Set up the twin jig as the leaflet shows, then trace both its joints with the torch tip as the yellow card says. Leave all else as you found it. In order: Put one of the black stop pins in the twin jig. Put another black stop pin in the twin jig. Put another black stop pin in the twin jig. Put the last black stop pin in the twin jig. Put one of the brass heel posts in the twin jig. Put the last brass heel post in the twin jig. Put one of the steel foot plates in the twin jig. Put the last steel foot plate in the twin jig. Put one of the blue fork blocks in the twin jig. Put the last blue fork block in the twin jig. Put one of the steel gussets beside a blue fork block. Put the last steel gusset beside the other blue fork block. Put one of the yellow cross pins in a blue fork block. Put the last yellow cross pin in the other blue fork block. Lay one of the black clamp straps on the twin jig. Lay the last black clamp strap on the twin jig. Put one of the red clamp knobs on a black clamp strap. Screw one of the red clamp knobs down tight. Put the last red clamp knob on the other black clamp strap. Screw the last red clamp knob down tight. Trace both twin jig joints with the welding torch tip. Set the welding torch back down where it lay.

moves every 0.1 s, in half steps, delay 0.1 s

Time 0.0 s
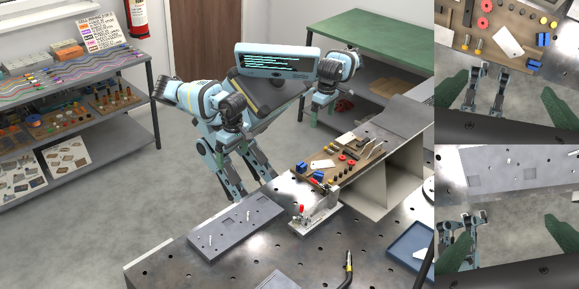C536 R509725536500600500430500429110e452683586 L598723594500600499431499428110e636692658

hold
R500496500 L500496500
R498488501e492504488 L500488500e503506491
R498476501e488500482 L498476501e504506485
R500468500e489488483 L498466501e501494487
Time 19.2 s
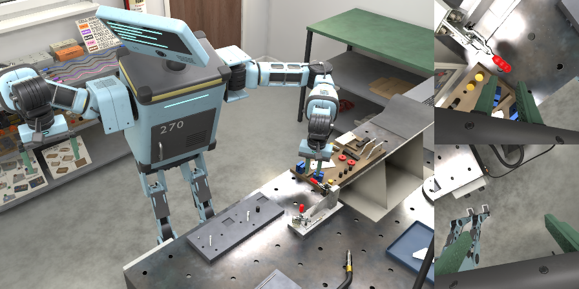C536 R387676473500600500412500453110e342643533 L587754553500600499406500535028e597692630

L592512547
L592520547
L585526544
L576532538
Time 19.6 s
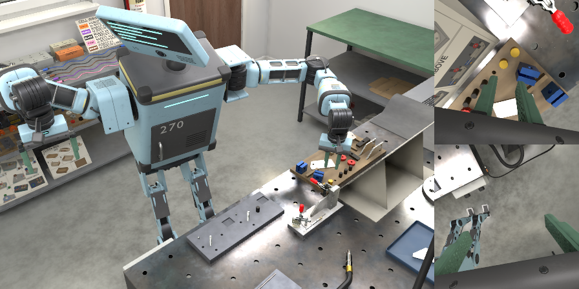C536 R387676474500600500412500453110e342643533 L607756564500600499406500535028e596692640

L547534524
L519534511e500500500
L504522502
hold
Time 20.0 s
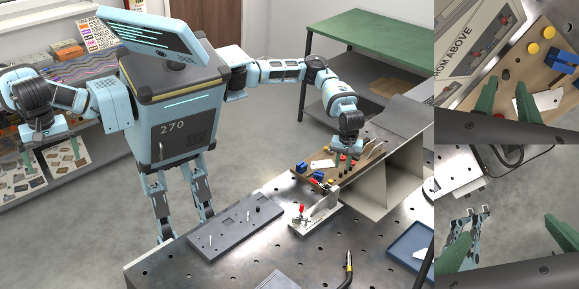C536 R387676474500600500412500453110e342643533 L618764571500600499406500535028e596693643

L500502500
hold
L500502500
L500512500
L500526500500498500500
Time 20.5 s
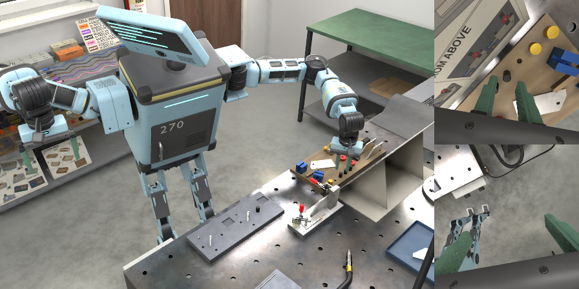C536 R387676474500600500412500453110e342643533 L618765571501600499406501535028e596693642

L500534500
L499534498
L499524498
L500514500
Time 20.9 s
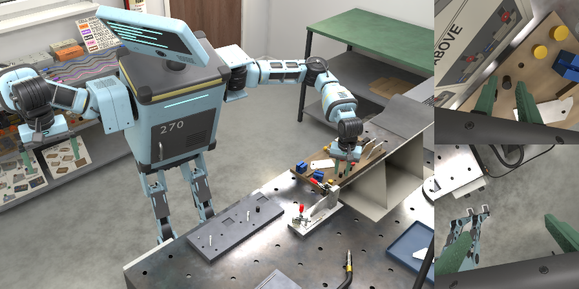C536 R387676473500600500412500453110e342643533 L618771570501600499406501534028e596695641

hold
L500502500
L500500500500500500472
hold
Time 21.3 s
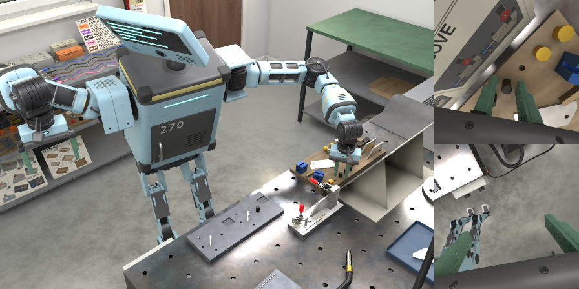C536 R387676474500600500412500453110e342643533 L618773570501600499406501534028e596695641

hold
hold
L500498500
L500480500
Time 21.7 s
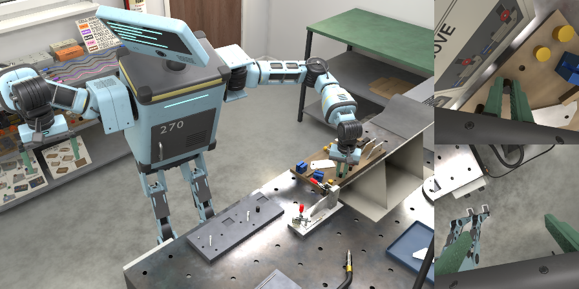C536 R387676473500600500412500453110e342643533 L618773571501600499406501534012e596695641

L499460498
L493444497
L484438491
L461442478
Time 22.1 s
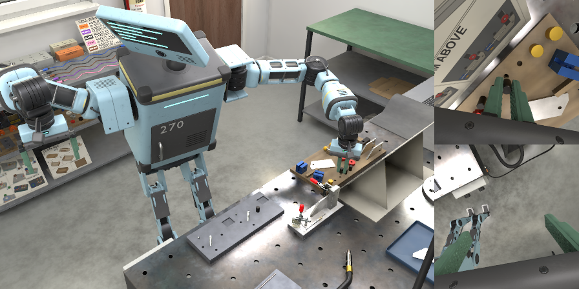C536 R387676473500600500412500453110e342643533 L618766570501600499406501534012e596694642

L435456464
L417466452e505490472
L409470447e506490455
L407474447e505494451
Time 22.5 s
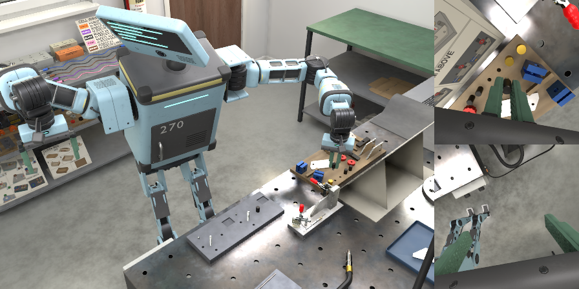C536 R387676474500600500412500453110e342643533 L605755563501600499406501534012e596692639

L405480448e504496445
L404488446e502500434
L406492445e498500429
L404496446e495500424
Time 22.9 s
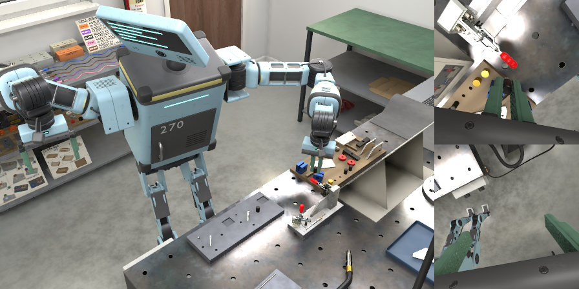C536 R387676474500600500412500453110e342643533 L585751550501600499406501534012e597691626

L404494446e490500417
L404494446e484500412
L404494446e478500409
L406492445e472498411
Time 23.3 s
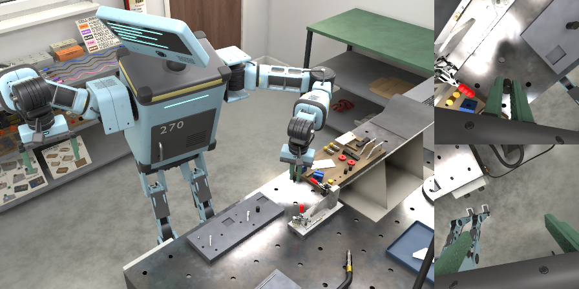C536 R387677473500600500412500453110e342643533 L564750538501600500406501534012e595691608

L403494445e465500408
L406500445e457502411
L407508447e451506412
L406512445e446508416
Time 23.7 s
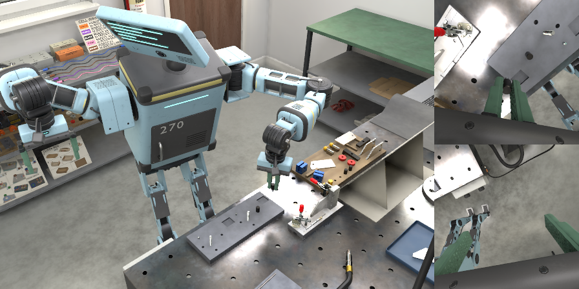C536 R387676473500600500412500453110e342643533 L543749526500600500406501534012e588691588

L405520448e441514419
L416524453e442514431
L430536460
L456550474
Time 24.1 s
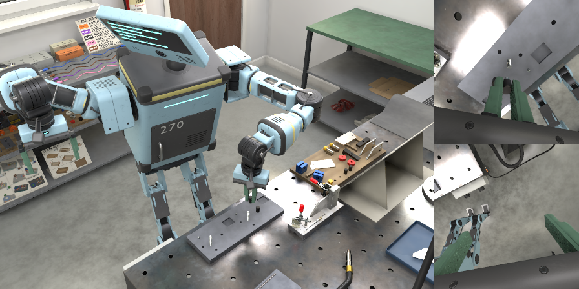C536 R387676473500600500412500453110e342643533 L523753514500600500406501534012e575693570

L481558489
L496556498
L500544500
L500524500
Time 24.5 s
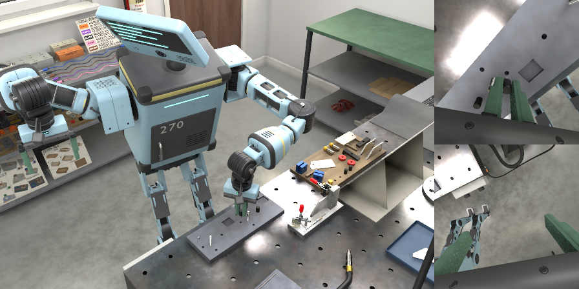C536 R387676473500600500412500453110e342643533 L517765510500600499406500534012e570700565

L500508500
hold
hold
L500502500
L500506500
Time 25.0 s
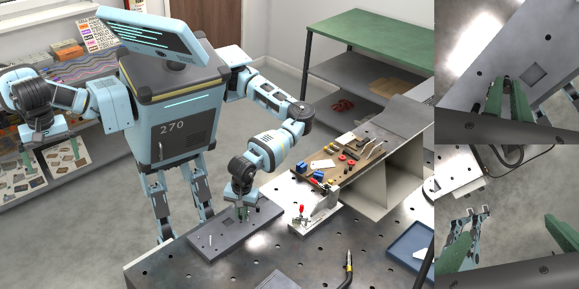C536 R387676473500600500412500453110e342643533 L517768510500600499406501534012e570702565

L500510500
L500512500
L501512502
L501512502
